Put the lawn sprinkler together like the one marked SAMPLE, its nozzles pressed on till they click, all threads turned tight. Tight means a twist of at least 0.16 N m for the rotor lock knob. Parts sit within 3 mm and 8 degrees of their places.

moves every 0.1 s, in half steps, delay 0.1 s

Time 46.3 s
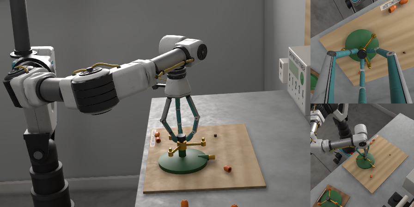C520 R507652587500600500585500552030t500478700i518511699m482511700e454582516

R498498502500580500500i496498500
R498498502500610500500t500504499i497498499m505496498e493490497
R496498501500628500500t500509498i492496497m511493496
R496496501500636500500t500510497i489495496m512492496
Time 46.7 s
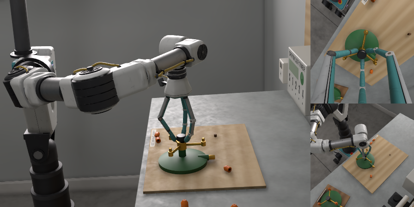C520 R507652587500600500600500505028t500478700i517508700m482511700e454582516

R497498503502638500500t500508498i490496497e493494495
R498496502502640500500i489496496m510491496
R498496502502640500500
R498496502500640500500e495492497
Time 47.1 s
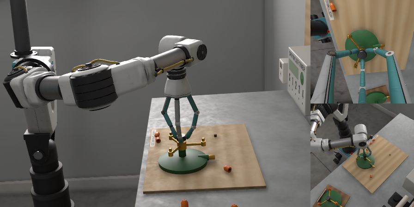C520 R507652587501600500570500428027t500480699i517508699m483511700e453580516

R497496503500638500500
R497496503500638500500
R497498503502638500500e496490501
R498496502502640500500
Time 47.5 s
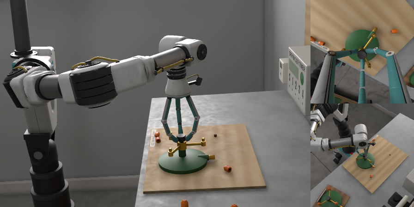C520 R507652587500600500492500400027t500480699i517509699m483511700e453578516

R497496505502640500500
R499496504502640500500
R499496504500640500500e498492500
R499496504500640502500t500508498i486495496m512490496
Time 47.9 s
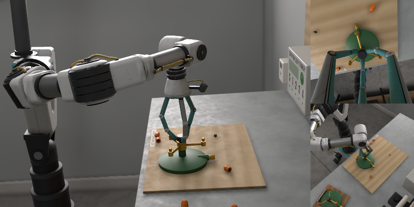C520 R507652587501600500419501441027t500480699i517509699m484511700e453577516

R499496504500638500500t500509497i485495495m513489495e496486501
R499498504502638500500t500510497i484494495m514489495
R498496502502638500500
R498496502502640500500t500509497i485495495e494488499
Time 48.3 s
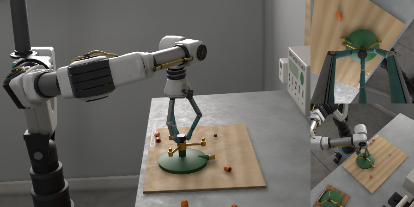C520 R507652587500600500401500511026t500480699i517509699m484511699e453574517

R499496504500640500500
R499496504500640500500
R499496504500640500500e496488501
R498496502502638500500i484495495m513490495
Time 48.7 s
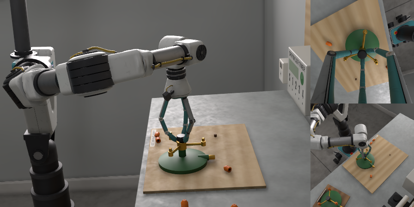C520 R506652587500600500452500588026t500480699i517509699m484511700e452572517

R498496502502636500500
R498496502502620500500t500508498i486496496m511491496e496492501
R498496502500598502500t500510497i485496495m513490495
R498496502500560500500t500508498i486496496m511491496
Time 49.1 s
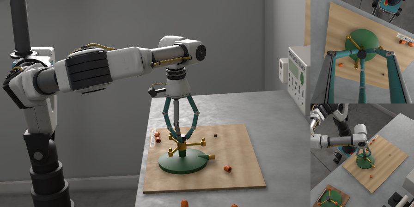C520 R506652587501600500528500596026t500480699i517509699m484511700e452570518

R498498502500530500500t500507498i489498497m510493496
hold
hold
Ri489497497
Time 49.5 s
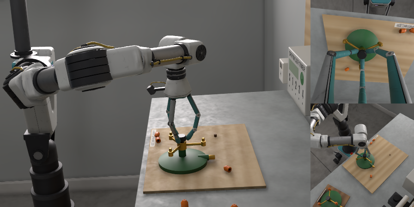C520 R506652587500600500547500588027t500480699i517509699m483511700e452569518

R498496502500498500500t500505499i492498498m508495498
R498496502500492500500t500502499i497499499m503498499
R498496502500480500500t500499500i501500500m499500500
R498498502500448500500t500499500i501501500m499501500
R498498502500414500500t500498500i502501500m499501500e499508496
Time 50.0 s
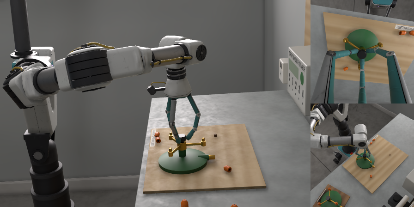C520 R506652587500600500540500592029t500478699i518510699m482511700e452569518

R498496502498384498500t500498500i502501500m498502500
R498494502498366498500t500498500
R497494503498358498500t500499500
R498496500498356500500i501501500m498501500e501516494
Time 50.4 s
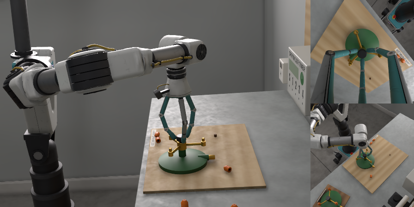C520 R507652587500600500471500596034t500476699i520511699m480512700e452570518

R498496500500356500500
R498496502500354500500i501501500m499500500
R497498503500354498500e498518492
R497498503498354498500
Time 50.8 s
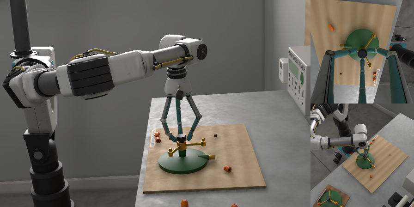C520 R507651587500600500407500537036t500476699i521512699m479513700e452573517

R497498503498356498500
R498498502498356498500e499512494
R498498500500356500500
R498496502500354500500
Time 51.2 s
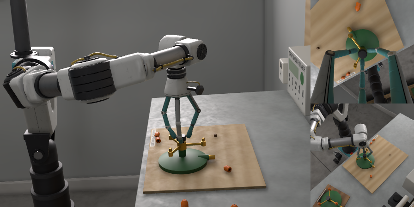C520 R507652587500600500408500462036t500476699i521512699m478513700e453576517

R497496503500354500500e499512496
R498498502500358498500
R498498502500374498500
R497498503500398498500
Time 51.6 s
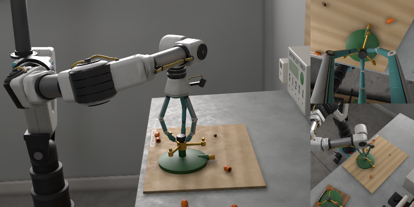C520 R507652587500600500471500404036t500476699i521512699m478513700e453577516

R497498503498436500500
R498498502
R498498502500492500500
hold
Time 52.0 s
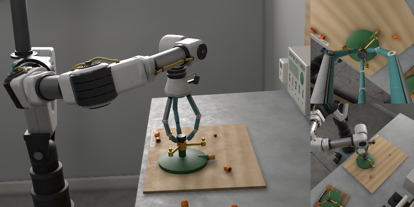C520 R507652587500600500518500402036t500476699i521512699m478513700e454579516

hold
Rt500502500i498499500m503498499
R498498502500504500500t500504500i496498500m505497499
R498498502500510500500i496498500m505497500
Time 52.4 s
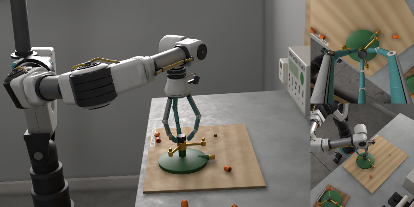C520 R507652587500600500518500402034t500477699i520512699m480512699e453579516

R498496502500520500500t500504500i496498500
R498496502500548500500t500504500i499500500m499500500e495494497
R498498502500578500500t500499500i499500500m501498499
R498498502500606500500t500507497i488494496m513491495
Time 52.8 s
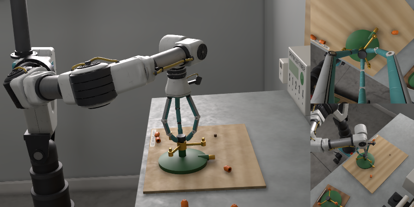C520 R507652587500600500506500400029t500480699i518510700m482512700e453579516

R498498502500622500500t500516494i477488491m524485491e496490499
R498498502500630500500
R497496503500632500500i477492492
R497496503500634500500
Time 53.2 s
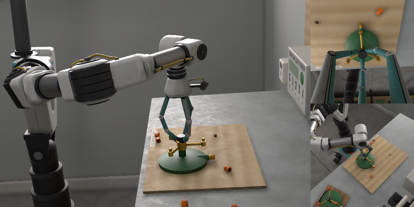C520 R507652587500600500440500420026t500482698i518507699m483511699e453577517

R497496503502634500500i476493492m521486492e493490497
R497496503502634500500i476494492
R497496503502630500500t500515496i474493491m522485491
R497496503500610502500t500517494i471492489m525483489
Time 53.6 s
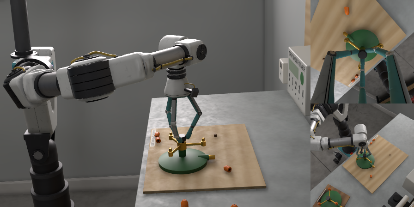C520 R507652587501600500400501499026t500482698i518507699m483511699e452575517

R497496505500586502500t500520494i468491488m528482488e498490502
R497496505500562500500t500521493i467490487m529481487
R497496505500546500500m530482487
R497496505500538500500t500520493
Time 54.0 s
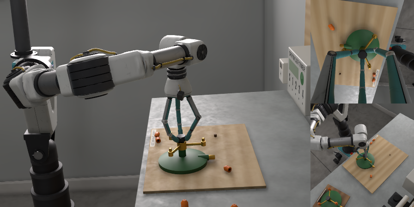C520 R507652587500600500413500549025t500482698i518508699m483510699e452573517

R497496505500534500500
R497496505500534500500
R497496505500534500500i466491487
R497496507500534500500
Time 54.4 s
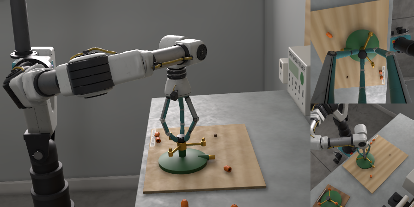C520 R507652587500600500425500566025t500482698i517508699m483510699e452572517

R497496507500532500500
R497496507500532500500
R499496506500534500500
R499496506500534500500
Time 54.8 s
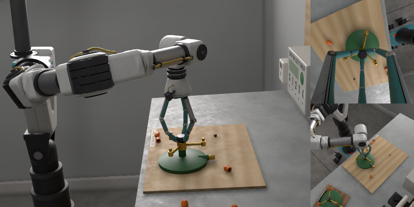C520 R506652587500600500441500580025t500482698i517508699m483510699e452572517

R499496506502534498500i466492486
R497496507502532498500
R497496507500532500500
R499496504500534500500
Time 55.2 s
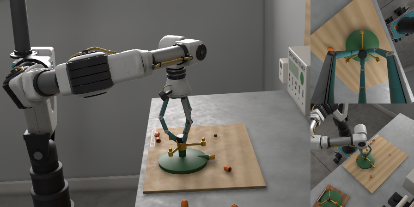C520 R506652587501600500458500591025t500482698i516510699m484511699e452572517

R499496504500534500500e496494499
R499496504500534500500
R497496505500532500500m527479487
R499496504500526500500
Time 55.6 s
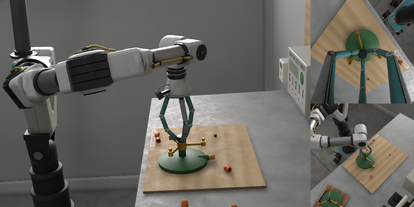C520 R507652587500600500476500597025t500482698i517509699m485512699e452571518

R497496505500520500500
R497496505500514500500i465492486m526478487
R497496505500512500500
R497496505500512500500
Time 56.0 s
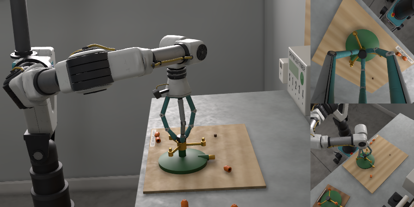C520 R507652587500600500489500599025t500482698i517509699m485512699e452570518

R499496504502512500500
R497498503500498500500i465493486m525477487
hold
hold
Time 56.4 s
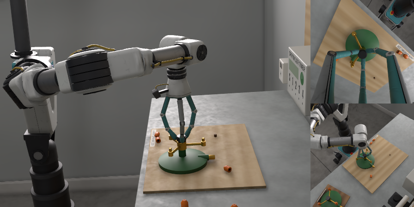C520 R507652587500600500494500600025t500482698i517509699m485512699e452570518

Ri465493486m525476487
hold
Rt500516495i474490490m521482490
R498496502t500506498i489498497m508492497
R498494502t500499500i500501500m500501500
R498492502t500499500i501501500m499501500
R497490503t500499500i501501500m498500500
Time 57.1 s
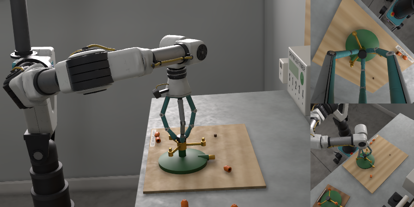C520 R507652587500600500491500600028t500480698i519509699m484513699e452570518

R497480503t500498500i501501500m498500500
R497472503t500495500i504503500m495502500
R498466502t500494501m495502500
R498466502t500496501i503503500m496500500
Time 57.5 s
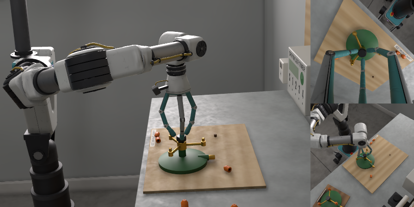C520 R506648587500600500491500600036t500476698i521512699m480514700e452570518

R498472502m498499500
R498480500m499499500
hold
Rt500499500
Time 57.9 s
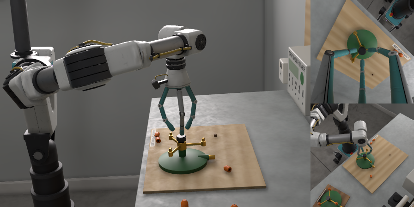C520 R506644587500600500491500600041t500473699i523514699m477514700e451568518

R498496502
hold
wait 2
R497498503500496498500t500498500i502501500m498501500
R497498503502490498500t500494500i506503500m494503500
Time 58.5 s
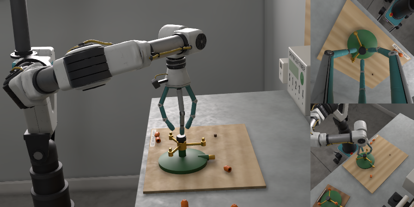C520 R506644587500600500491500600042t500472699i523514699m477514700e451568518

R493498506505472493500i505503500
R490500510508454488500
R484502520510428481500e470522467
R478504529511408475500e463526461
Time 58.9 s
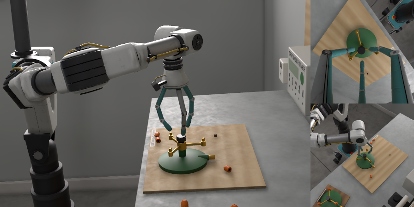C520 R506644588504600503472498596054t500466699i529517700m471517700e449569516

R468506542510394471500e463534459
R464508551511388467500e463536463
R458514562510386463500
R456516571510386461500
